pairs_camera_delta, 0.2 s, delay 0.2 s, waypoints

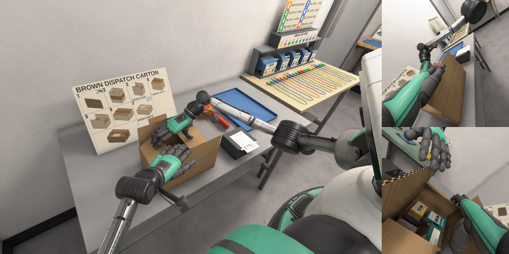R -69 71 794, -22 79 58, -81 19 -56, 96, tips 15 -36 106, 21 130 106, 4 131 107, -12 131 104, -31 125 83. L -52 162 619, 3 54 84, -42 77 -48, 30, tips 55 -104 74, 27 -144 96, 5 -153 102, -17 -145 97, -39 -123 85. Base. Camera 692, 7 -74 -66

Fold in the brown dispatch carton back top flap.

R: position x=-1 y=+10 z=+9 rotation rx=+3.8 ry=+3.9 rz=-4.0 grip=-1 thumb thumb_x=-1 thumb_y=+1 thumb_z=+1 index index_x=+0 index_y=+0 index_z=+1 middle middle_x=+0 middle_y=-1 middle_z=+1 ring ring_x=+0 ring_y=+0 ring_z=+0 little little_x=+0 little_y=+0 little_z=+0 | L: position x=+5 y=+4 z=+10 rotation rx=+0.1 ry=+0.1 rz=+0.0 grip=+1 thumb thumb_x=+0 thumb_y=+0 thumb_z=+1 index index_x=+0 index_y=+1 index_z=+1 middle middle_x=+0 middle_y=+0 middle_z=+0 ring ring_x=+0 ring_y=+0 ring_z=+0 little little_x=+0 little_y=+1 little_z=+0 | base forward=+0 left=+0 turn_left=+0.0
